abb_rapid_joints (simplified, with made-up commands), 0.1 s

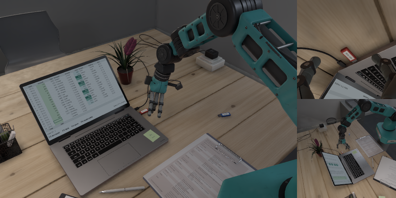R joints -12 62 78 -18 32 -146, 594 204 48, 5 27 -96, -98 20 1, 80, tips 0 -49 122, 19 86 109, 0 46 123, -19 86 108. Camera -127 442 676, 74 -23 -63, -29 -96 1
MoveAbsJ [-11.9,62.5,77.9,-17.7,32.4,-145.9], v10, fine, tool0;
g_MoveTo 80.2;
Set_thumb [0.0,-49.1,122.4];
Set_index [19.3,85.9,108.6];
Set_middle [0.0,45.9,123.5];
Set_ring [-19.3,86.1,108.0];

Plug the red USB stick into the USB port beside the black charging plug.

MoveAbsJ [-14.4,59.9,83.4,-11.2,25.4,-128.2], v300, fine, tool0;
g_MoveTo 73.1;
Set_thumb [0.0,-44.9,122.3];
Set_index [19.3,86.0,108.5];
Set_middle [0.0,42.4,123.5];
Set_ring [-19.3,86.0,108.1];
